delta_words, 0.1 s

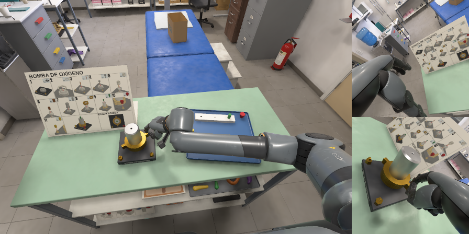R -72 595 379, 0 100 1, -74 -1 67, 0, tips 36 77 95, 30 110 120, 6 40 65, -13 38 59. L -460 223 171, 0 100 -1, 43 -1 -90, 96, tips 17 13 122, 29 -106 123, 6 -107 125, -18 -107 121. Base. Head -8 50. Camera 679, 0 77 64, 100 0 0

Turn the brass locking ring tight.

R left 15 down 2 away 25 ccw 5t500500500i500500500m500500501r500500500 L left 1 B500500500 E500500
